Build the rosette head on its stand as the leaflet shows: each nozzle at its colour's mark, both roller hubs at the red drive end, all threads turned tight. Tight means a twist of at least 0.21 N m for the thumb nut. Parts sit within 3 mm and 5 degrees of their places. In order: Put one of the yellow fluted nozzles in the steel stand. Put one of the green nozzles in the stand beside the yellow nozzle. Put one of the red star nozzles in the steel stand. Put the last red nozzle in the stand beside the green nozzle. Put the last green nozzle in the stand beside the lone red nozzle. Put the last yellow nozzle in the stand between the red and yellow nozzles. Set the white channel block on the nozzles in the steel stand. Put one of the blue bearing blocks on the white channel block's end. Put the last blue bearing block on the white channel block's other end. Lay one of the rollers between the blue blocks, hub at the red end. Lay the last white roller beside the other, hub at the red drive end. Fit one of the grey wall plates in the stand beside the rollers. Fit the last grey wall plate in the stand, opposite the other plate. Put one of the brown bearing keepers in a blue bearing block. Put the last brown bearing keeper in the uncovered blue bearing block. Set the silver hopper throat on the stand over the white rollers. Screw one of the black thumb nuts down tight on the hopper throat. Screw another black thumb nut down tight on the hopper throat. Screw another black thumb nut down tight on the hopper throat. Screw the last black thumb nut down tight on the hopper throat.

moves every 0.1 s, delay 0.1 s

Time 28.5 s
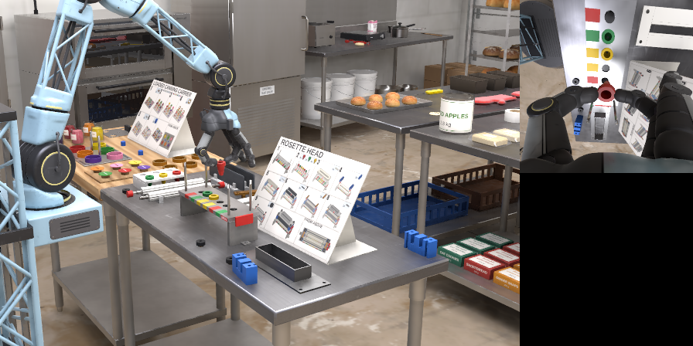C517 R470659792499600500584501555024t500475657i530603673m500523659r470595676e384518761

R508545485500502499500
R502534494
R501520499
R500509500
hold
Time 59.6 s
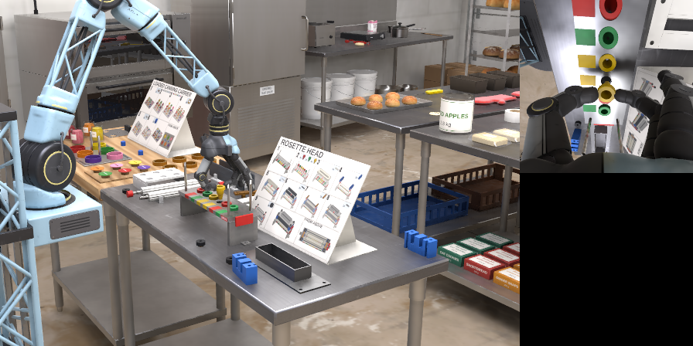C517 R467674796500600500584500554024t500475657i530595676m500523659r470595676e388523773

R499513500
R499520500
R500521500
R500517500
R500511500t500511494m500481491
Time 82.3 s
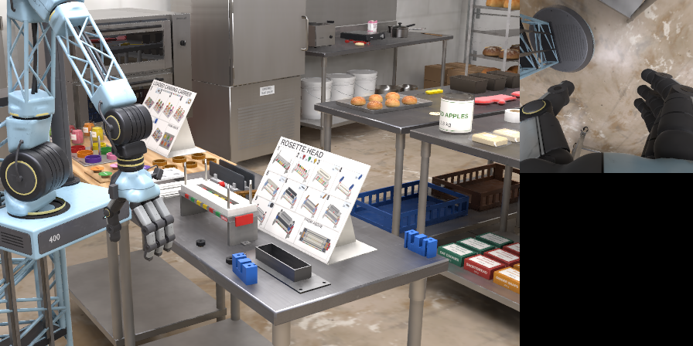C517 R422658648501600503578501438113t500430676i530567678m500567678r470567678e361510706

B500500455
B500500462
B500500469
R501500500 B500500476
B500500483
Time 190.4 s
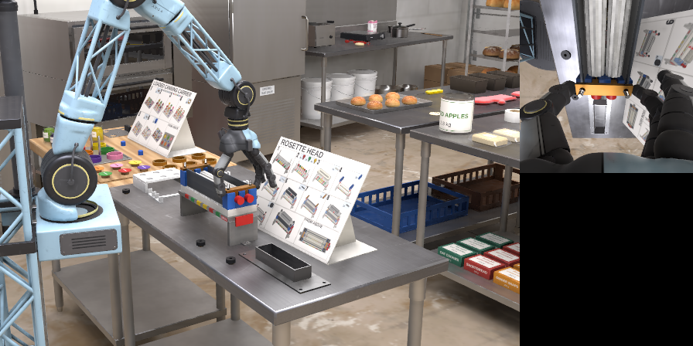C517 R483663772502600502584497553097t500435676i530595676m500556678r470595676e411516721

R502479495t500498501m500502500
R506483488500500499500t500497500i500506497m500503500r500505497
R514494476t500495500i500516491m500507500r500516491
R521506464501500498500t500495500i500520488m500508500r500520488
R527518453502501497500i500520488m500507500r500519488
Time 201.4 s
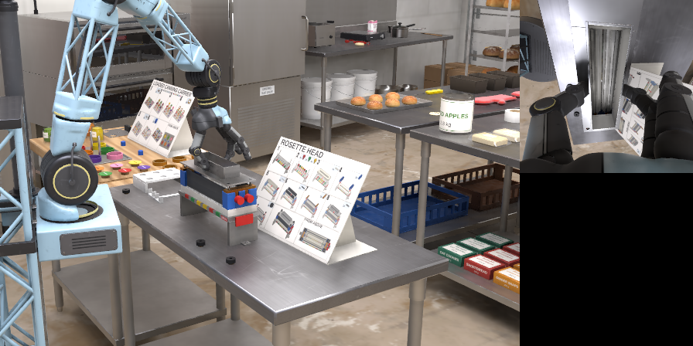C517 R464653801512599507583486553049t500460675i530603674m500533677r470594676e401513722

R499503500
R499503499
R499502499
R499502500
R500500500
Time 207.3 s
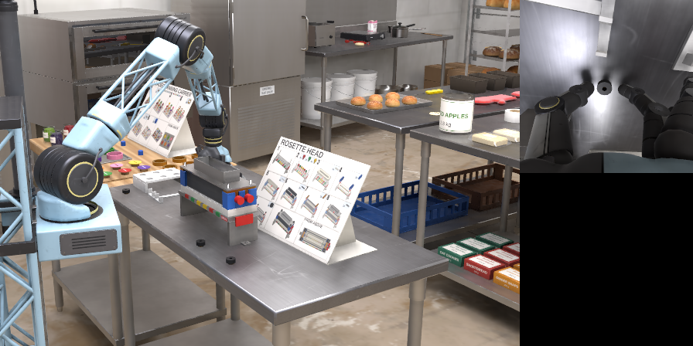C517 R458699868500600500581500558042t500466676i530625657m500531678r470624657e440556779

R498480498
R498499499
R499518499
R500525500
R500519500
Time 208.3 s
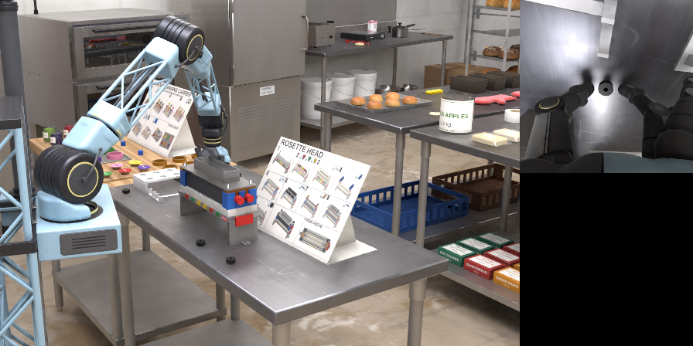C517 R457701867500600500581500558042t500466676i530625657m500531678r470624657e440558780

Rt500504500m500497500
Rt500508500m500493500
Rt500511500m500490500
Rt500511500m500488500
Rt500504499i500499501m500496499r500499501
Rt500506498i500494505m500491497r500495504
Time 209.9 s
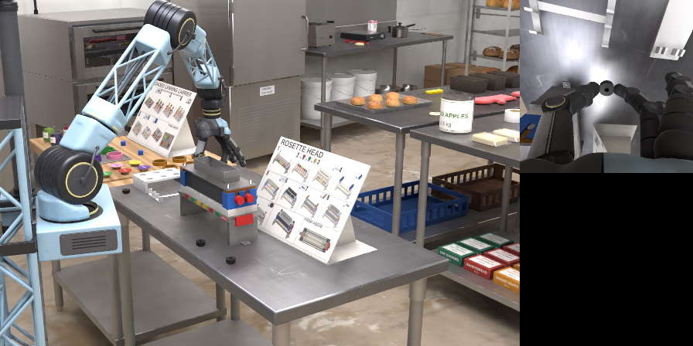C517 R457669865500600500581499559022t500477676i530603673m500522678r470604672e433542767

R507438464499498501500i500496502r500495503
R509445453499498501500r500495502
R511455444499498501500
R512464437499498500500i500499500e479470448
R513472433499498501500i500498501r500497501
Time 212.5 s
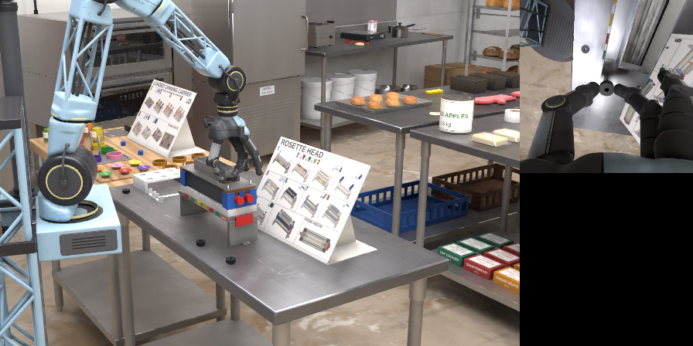C517 R474653766500600500574500568022t500477676i530595676m500522678r470594676e401512714

R499506500
R500506500
R501506500
R500505500
R500503500
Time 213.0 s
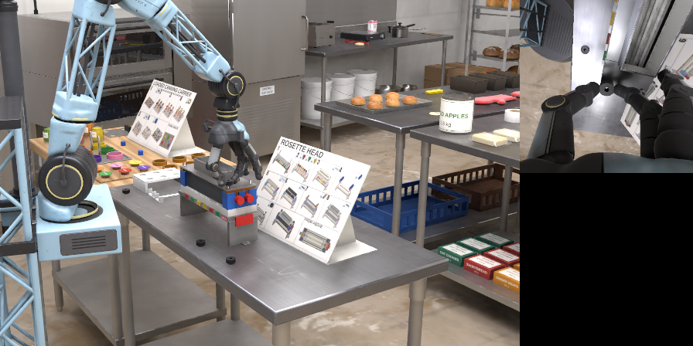C517 R474657766500600500574500567022t500476676i530595676m500522678r470594676e403513714

hold
hold
R501500500500516500500t500512495i500502499m500481493r500502499
R501499500500529500500r500503499
R501499501500524500500t500504499i500501500m500494498r500501500
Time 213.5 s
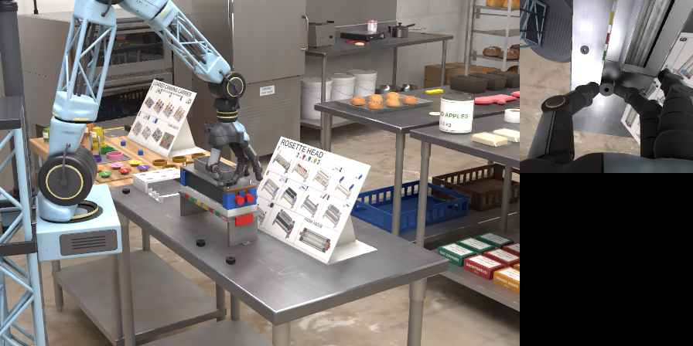C517 R474657766500600500582500557022t500476676i530595676m500522678r470595676e403513714

R500499502500510500500t500499500i500499501m500501500r500499501
R496500508
R492501514m500501500
R484501511t500499500i500499500m500501500r500499500
R481500498t500498500i500511494m500502500r500511494
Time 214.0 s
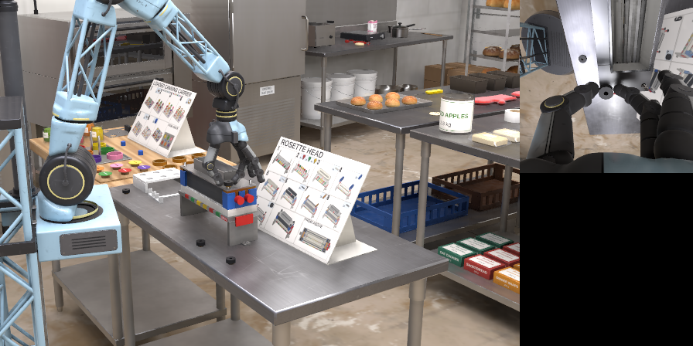C517 R472657770500600500590500544024t500475676i530595677m500523678r470595677e402513715

R494499476i500520488m500502500r500517491
R515499463t500498500i500521487r500517491
R534501473i500516489r500516489
R537501498m500487498r500510492
R517500531i500506496m500495499r500508493
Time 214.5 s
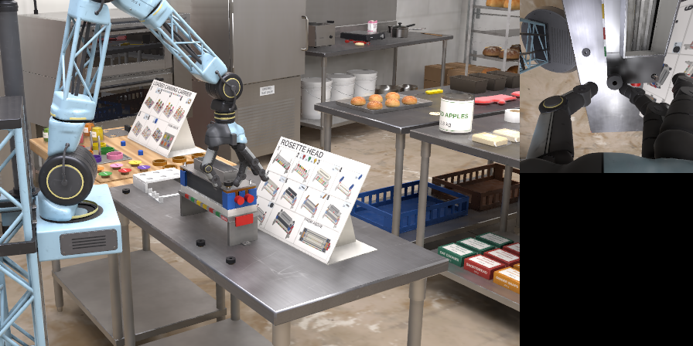C517 R477657760500600501590500545031t500473676i530617663m500527678r470614665e404513714

R490501543i500505496m500499500r500507495
R468500528
R465501502t500512498r500503498
R484500469i500503497r500501499
R509499456t500502499i500503497r500501499
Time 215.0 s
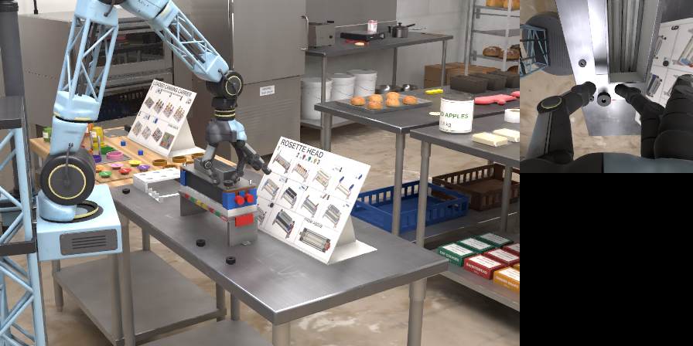C517 R471657771500600499589500545031t500470676i530619662m500525678r470623658e401513716

R533501474i500503497
R537502500t500499500m500486497e533507499
R517500531i500507494m500495499
R490500542m500499500
R468499528
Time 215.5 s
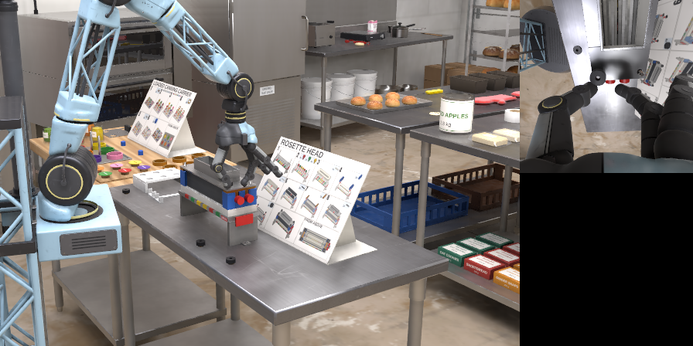C517 R479657766499600500589501545038t500464677i530619662m500525678r470624658e407514715

R465501503t500512498
R484500469
R509499456t500503500i500502498r500501499
R532501474t500501500
R536501500t500499500m500486497
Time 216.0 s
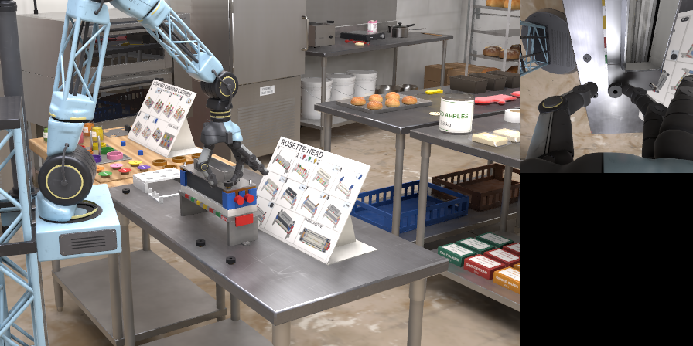C517 R471656764501600500589499545041t500473676i530623658m500537680r470624657e398512713

R517500531m500495499
R490500543m500499500
R468499528t500504499
R465501502t500512498i500503497
R484501468
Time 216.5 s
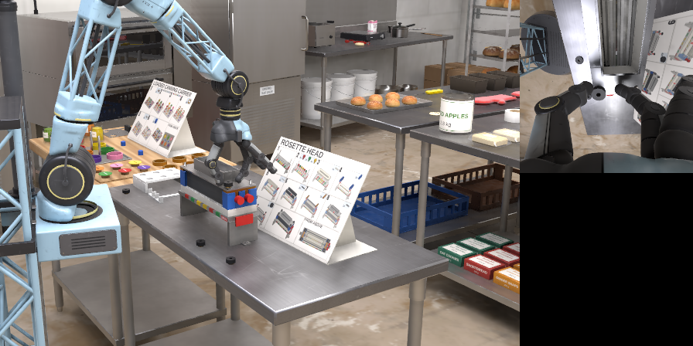C517 R472657772500600499589500545033t500469676i530623659m500525678r470625657e402513716

R510499456t500502500
R532501474
R536501501m500486497
R517500531m500495499
R490500543m500499500
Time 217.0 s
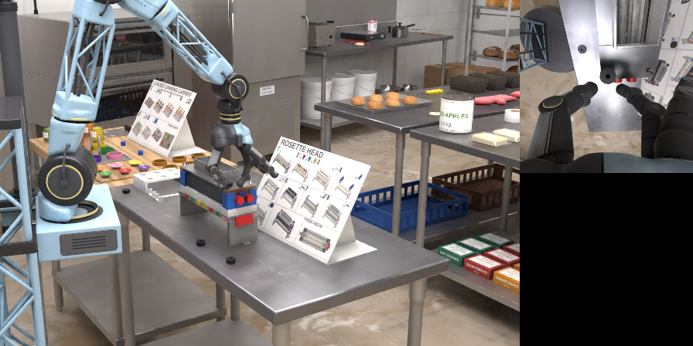C517 R479657762500600501590500544030t500472676i530622659m500526678r470625657e404513714

R467499528m500501500
R465501503t500512498
R484501469
R508499455t500502499
R522501471
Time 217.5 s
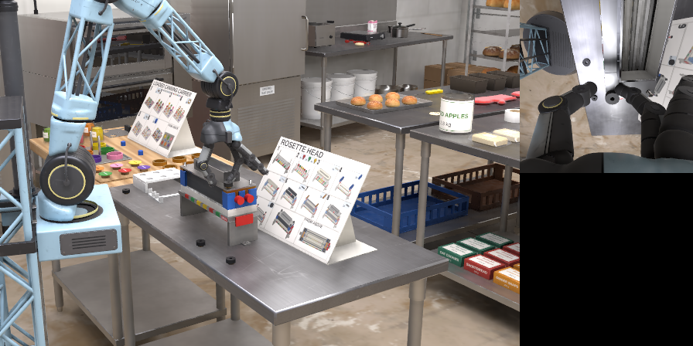C517 R470657766501600500589499545040t500472676i530622659m500537680r470625657e398512714

R521501492m500486497
R512500507m500494499
Rm500498500
Rm500501500
R500499499
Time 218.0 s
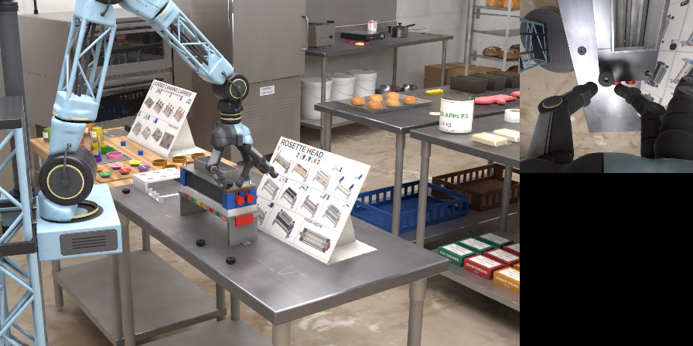C517 R477657762500600500590500544029t500473676i530622659m500525678r470625657e403513714

Rm500501500
hold
R501500500
R509500502
R515500508
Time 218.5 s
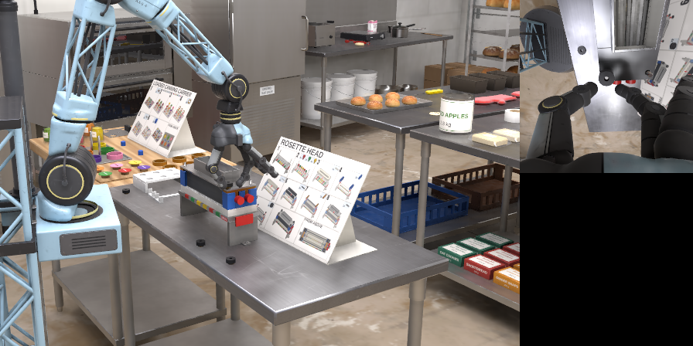C517 R477657762500600500590500544030t500472676i530622659m500526678r470625657e403513714

R505500524
R485500537
R468499528
R465501503t500512498
R484500468t500506499
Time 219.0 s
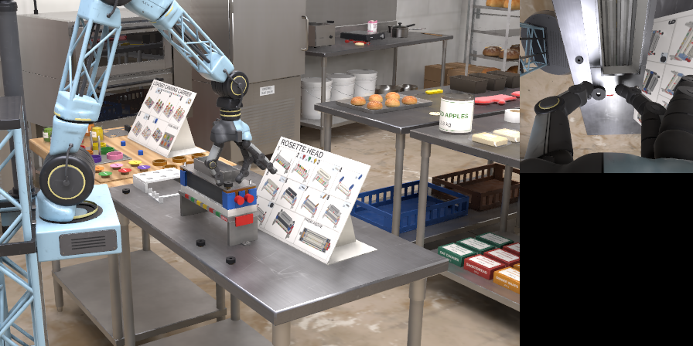C517 R472657772500600499589500545033t500469676i530622659m500526678r470625657e401513716

R509499456t500502500
R532501475
R535501501m500487497
R517500531m500495499e527507506
R490500542m500498500
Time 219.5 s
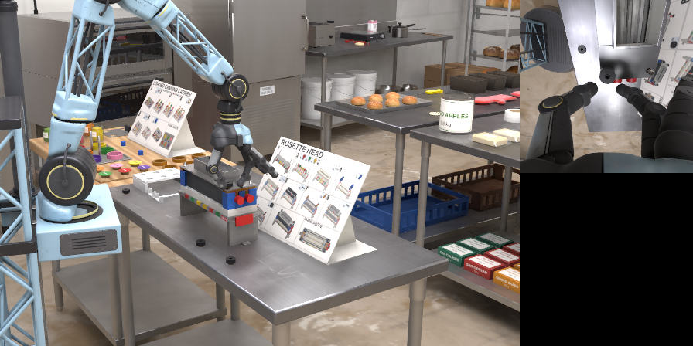C517 R480657763500600500590500544030t500472676i530622659m500526678r470625657e407514715

R468499527m500500501
R465501503t500512498
R484501469
R510499456t500502500
R532501474m500494498
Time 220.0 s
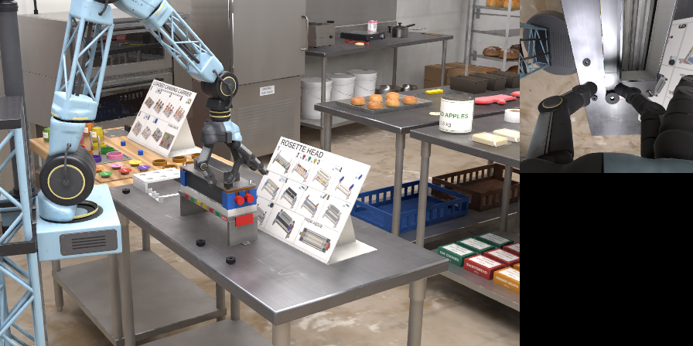C517 R470657766501600500589499545040t500473676i530622659m500537681r470625657e398512714

R535501501m500487497
R517500531
R490500543m500499500
R468500528t500504499m500501500
R465501503t500512497
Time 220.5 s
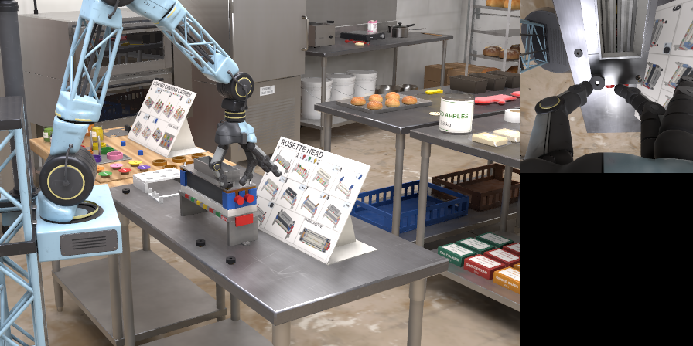C517 R478657768499600500589501545039t500462678i530622659m500524678r470625657e407514716

R484501468t500506498
R509499456t500502499
R532501474m500494499
R536501501m500486497
R517500531m500495499
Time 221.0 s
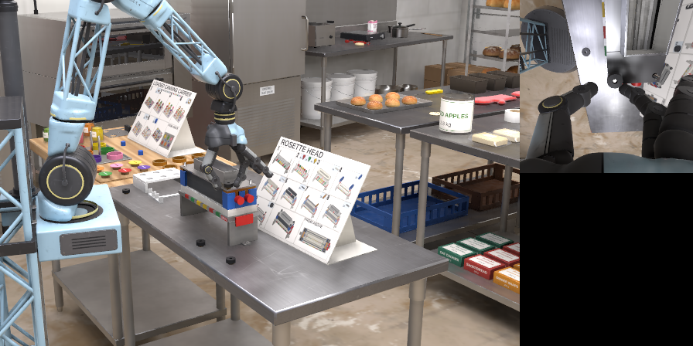C517 R475657761500600501589500545033t500473675i530622659m500530679r470625657e400512714

R490500543m500499500
R467499528t500503500
R464502504t500511498
R484501469t500506499
R510499456t500502500
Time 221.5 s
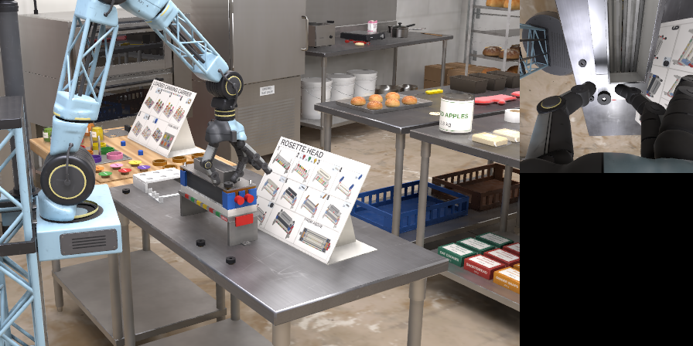C517 R469657770500600499589500545031t500471676i530622659m500525678r470625657e399512715

R532501474
R536501499m500486497
R517499530m500495499
R492500543m500499500
R476500531
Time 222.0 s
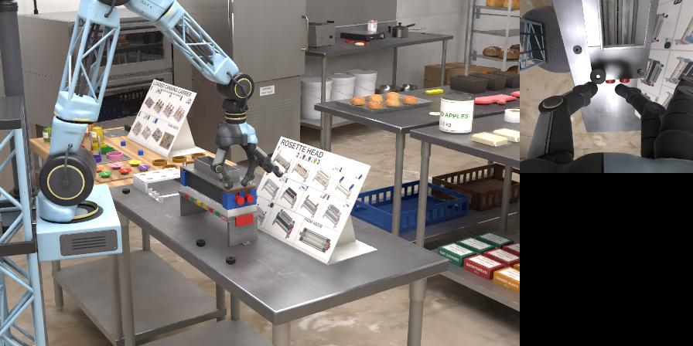C517 R480657764499600500590501545031t500470676i530622659m500525678r470625657e406514715

R476503517501499499500t500509498
R491504491501487499500t500509498
R503500477501474500500t500503499i500502498m500498500
R506501484501477500500t500504500m500495500
Rt500504500m500494500
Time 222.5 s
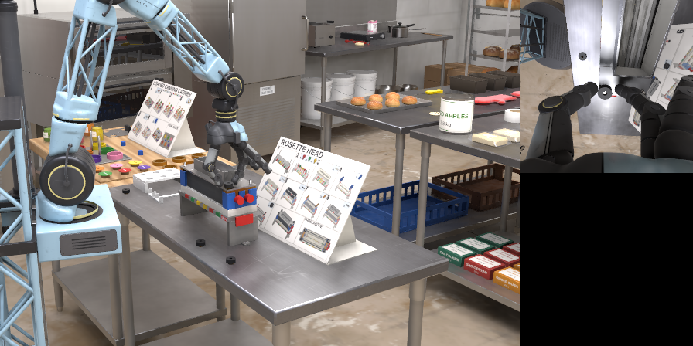C517 R474657767500600500580500560028t500473676i530622659m500525678r470625657e403513715

Rt500499500m500494500
Rt500504499m500494498r500499501
Rt500513495i500499500m500478490r500494505
Rt500523490i500496503m500466482r500493506
Rt500526489i500493505m500463480r500493506
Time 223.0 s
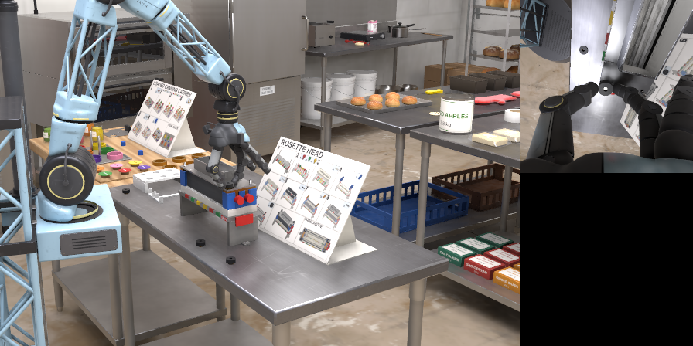C517 R475658767500600501574500567022t500475675i530619662m500520678r470622659e403513715

R499500499499503500500t500526489i500494504m500462480r500492506
R499499499499510500500i500496503r500492506
R499499499500516501500i500499501r500492506
R499499499500518501500r500492505
R499499499500517500500i500501499r500492505
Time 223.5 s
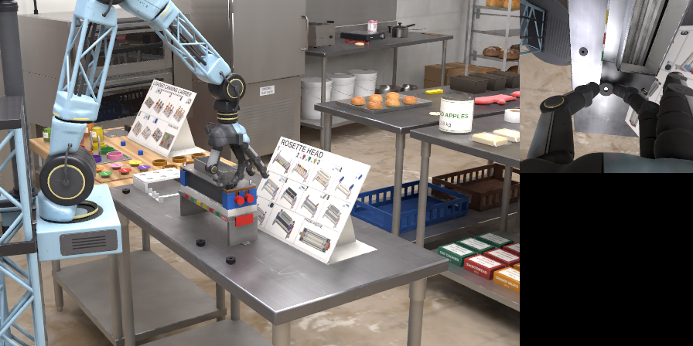C517 R474658766500600500583500556021t500476675i530608670m500520678r470611668e403513715

R499499500500513500500t500524490r500492505
R499499500500509500500r500492505
R499499500500507500500i500497502
R498499501500507500500i500496503r500497502
R498499501500507500500
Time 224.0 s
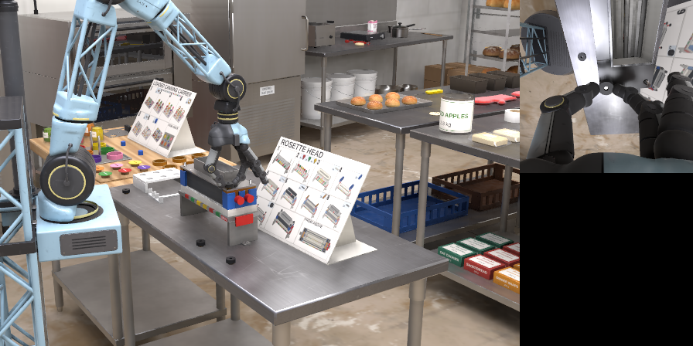C517 R475658766500600500591500541020t500476675i530607671m500520678r470600675e402513715

R499499501500508501500t500524490i500499500
R499499502499513500500i500502498r500501499
R499499502499515500500
R499499502500512500500
R499500501500508500500r500498500
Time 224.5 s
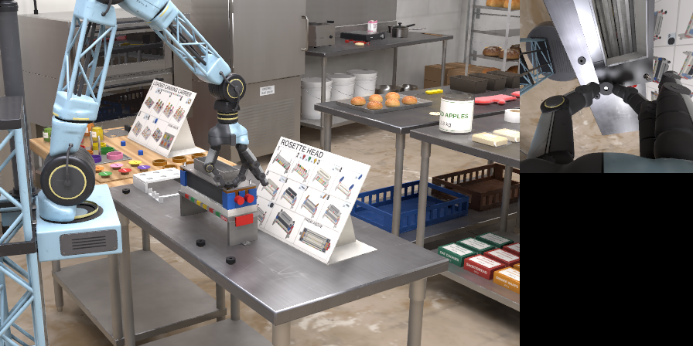C517 R475658766500600500597500523019t500477675i530601674m500520677r470600674e402513716

R499499501500507500500
R499499501500507500500r500496501
R499500500500507501500r500496502
R499500500500506500500
R499500500500506500500
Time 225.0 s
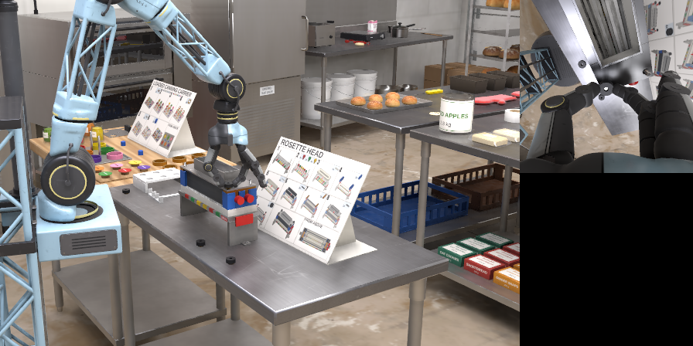C517 R474658766500600500599500513019t500477675i530601674m500520677r470596675e402513716

R499499500500507500500
R500500500500499500500
hold
hold
hold
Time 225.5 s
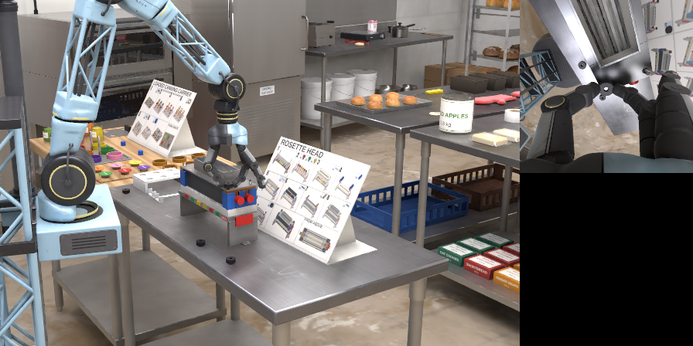C517 R474658766500600500599500512019t500477675i530601674m500520677r470595676e402513716

hold
Rt500515494i500504497m500474488
Rt500504499i500501499m500493498
Rt500499500i500501500m500500501
R500499500m500501500
R500491500t500499500
R500484498t500501500m500498499
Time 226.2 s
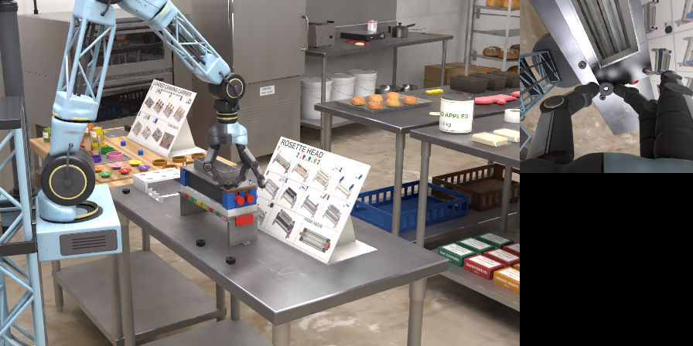C517 R474657766500600500599500512023t500475675i530601675m500522678r470595676e401513716

R500484491t500498500i500505497m500502499r500506497
R501491481500499500500t500494500i500512492m500507500r500516492
R503502465t500490500i500516489m500510500r500517491
R504512450500499501500t500492501i500511492r500516490
R503525442500498501500i500509493m500505500r500512491
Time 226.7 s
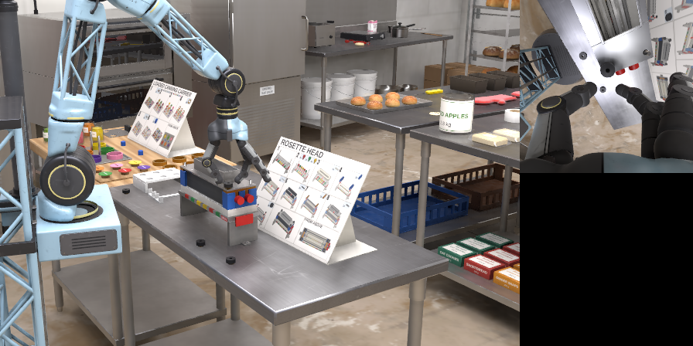C517 R475655754500600500599500513037t500468675i530615665m500529678r470611668e396511713

R504535442i500508494r500511491
R503547450499498500500i500508493r500509492
R503555460499497500500r500506495
R502559474i500503497r500504497
R501555485499498499500i500504496
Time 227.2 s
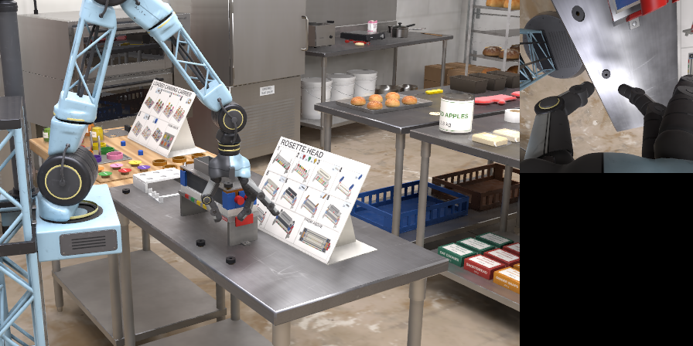C517 R476678731499600501599501517042t500466676i530621660m500531678r470624657e412515710

R500543493
R500529498
R500514500i500505496
hold
Ri500503497
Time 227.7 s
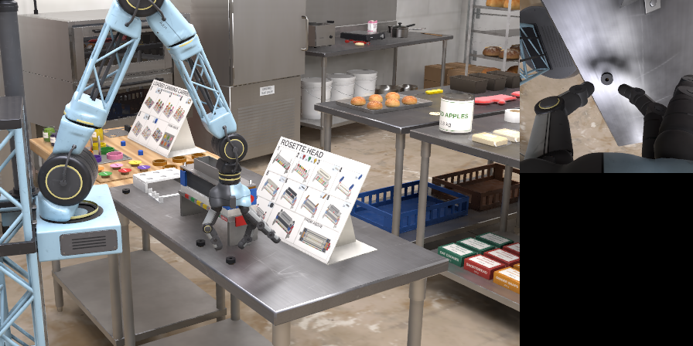C517 R476691729500600500598500518042t500466676i530623658m500531678r470625657e424520711

hold
hold
R500506500
R500513500500499500500
R500520500
R501522500
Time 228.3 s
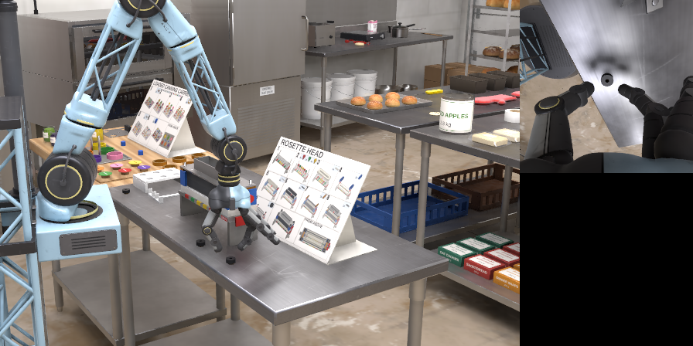C517 R476694729500600500598500518042t500466676i530625657m500531678r470625657e429522712

R500519500
R500512500
R499505500
hold
hold
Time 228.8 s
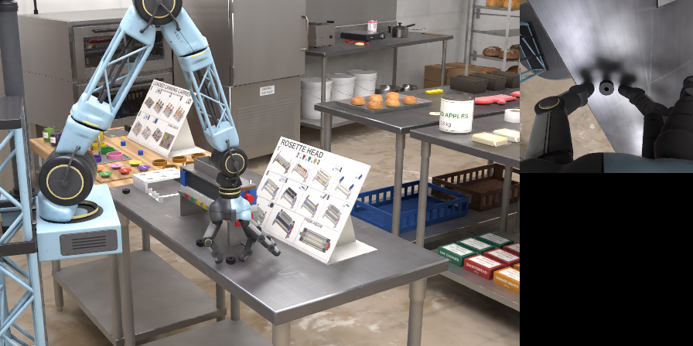C517 R476701729500600500598500519042t500466676i530625657m500531678r470625657e434525714

hold
R500500500t500504500m500497500
Rt500507500m500494500
Rt500511500m500490500
Rt500511500m500489500
Rt500503499i500499501m500497499
